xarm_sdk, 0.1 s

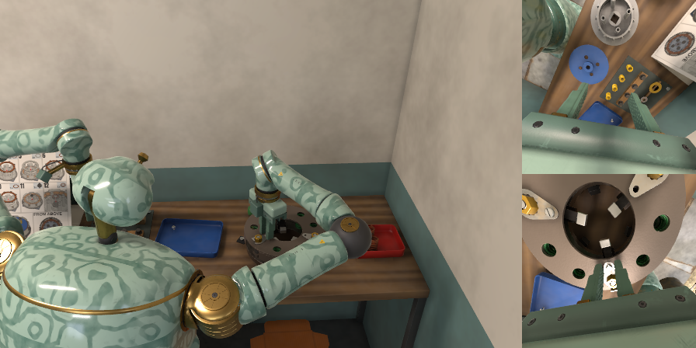R 505 -242 113, 0 0 -100, -65 -76 0, 19. L 359 200 205, 0 0 -100, 77 64 0, 66. Base. Camera -513 -494 991, 81 22 -55, 27 -96 2
right.set_servo_cartesian([504.7, -242.1, 113.4, -179.9, 0.0, -40.3])
right.set_gripper_position(146)
left.set_servo_cartesian([358.6, 200.3, 205.2, 179.9, 0.3, 129.9])
left.set_gripper_position(514)
base.move(0.0, 0.0, 0.0)

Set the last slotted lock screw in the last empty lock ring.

right.set_servo_cartesian([505.7, -235.7, 137.6, -179.9, 0.0, -39.0])
left.set_servo_cartesian([358.6, 200.5, 205.2, 179.9, 0.3, 129.9])
